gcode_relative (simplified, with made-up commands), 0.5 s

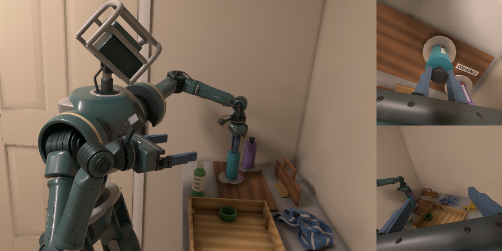R 336 -203 1269, 56 83 -7, 83 -56 -1, 110. L 352 575 976, 1 0 -100, -50 87 0, 29. Base. Camera 602 -992 1619, -28 90 -33, 95 32 7

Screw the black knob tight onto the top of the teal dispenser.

T2 G91 G1 X0.0 Y0.0 Z0.0 A0.0 B0.0 C-2.6 S26.8
